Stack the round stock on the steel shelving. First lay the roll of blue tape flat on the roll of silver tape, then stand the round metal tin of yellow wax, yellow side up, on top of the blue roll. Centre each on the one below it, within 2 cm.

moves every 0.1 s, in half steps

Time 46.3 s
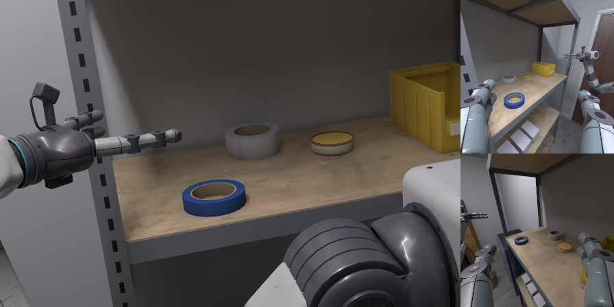C519 R600561527408507538538502592126t500425646i512574647m488574647e683642478 L459564470566507575575500434126t500575645i512426647m488426647e453642395

R503498498 L503498498
L510506505499496503500
L522520519494492506500
L533534538491486508500
L541544554488482510500
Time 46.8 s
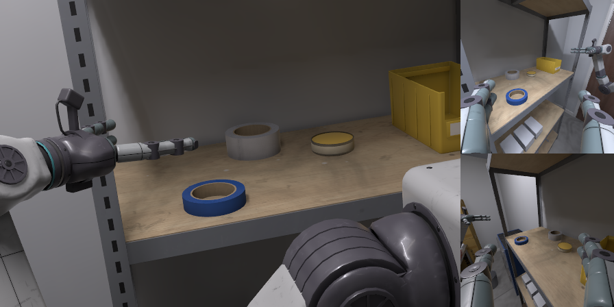C519 R600561527408507538538502592126t500425646i512574647m488574647e683642478 L464570476559514580580500440126t500575645i512426647m488426647e454644394

L544546567486482511500
L546546573485482510500
L542542575484482508500
L539536577483482506500
L537534581480482506500
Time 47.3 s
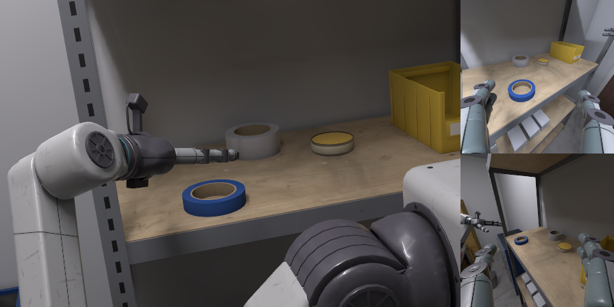C519 R600561527408507538538502592126t500425646i512574647m488574647e683642478 L475583498544531584589498455126t500575645i512426647m488426647e451640391

L535536582480482506500
L528536579479480504500
L521534574476478503500
L513534563476476503500
L506532548479474504500
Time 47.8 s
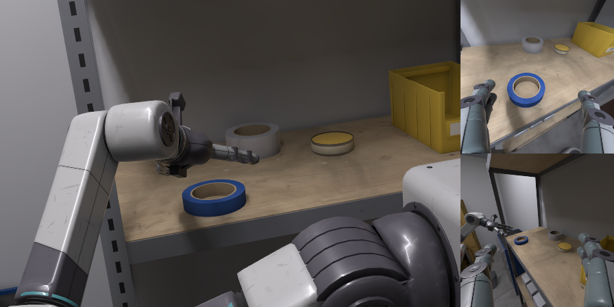C519 R600561527408507538538502592126t500425646i512574647m488574647e683642478 L480594518525551582596494474126t500575645i512426647m488426647e438617396

L501526532479474504500e477426531
L498520523477472505500
L499512517478474507500
L502504515479476508500
L507500512479478508500
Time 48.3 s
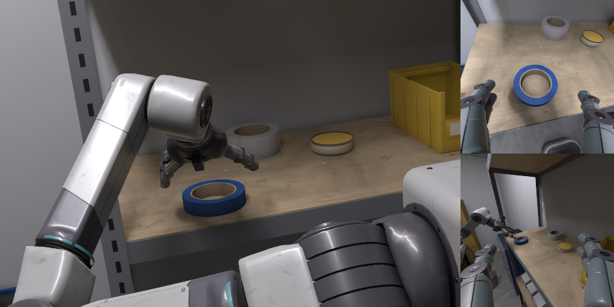C519 R600561527408507538538502592126t500425646i512574647m488574647e683642478 L480599524503568573600497499126t500575645i512426647m488426647e436608411

L510494508481482507500
L508492505487488506500
L504494500495494503500
hold
hold
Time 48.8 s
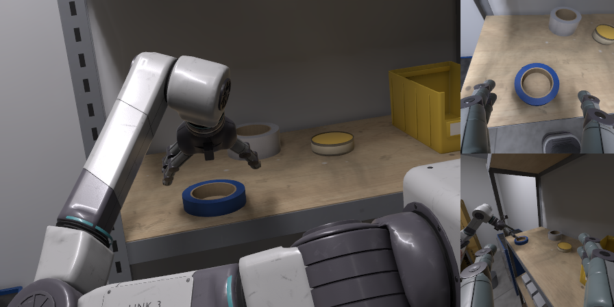C519 R600561527408507538538502592126t500425646i512574647m488574647e683642478 L481599525495574567600500507126t500575645i512426647m488426647e439608422

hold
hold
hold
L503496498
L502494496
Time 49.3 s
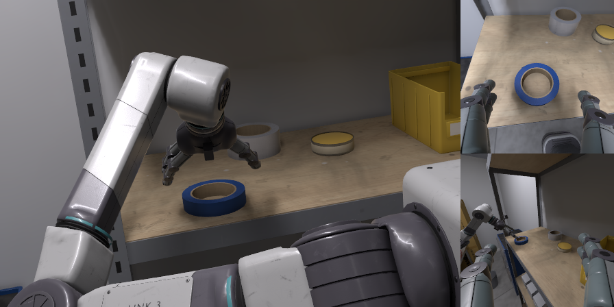C519 R600561527408507538538502592126t500425646i512574647m488574647e683642478 L481599526495574567600500507126t500575645i512426647m488426647e439608422

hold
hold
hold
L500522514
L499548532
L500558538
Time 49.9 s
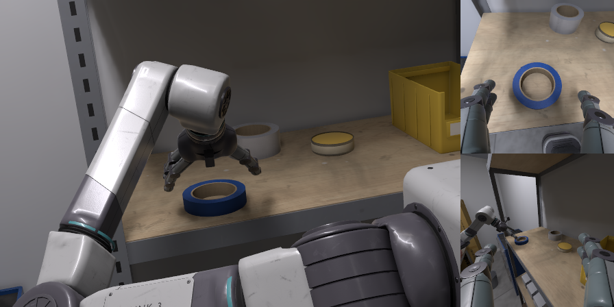C519 R600561527408507538538502592126t500425646i512574647m488574647e683642478 L480604529496574567600500506126t500575645i512426647m488426647e439610422

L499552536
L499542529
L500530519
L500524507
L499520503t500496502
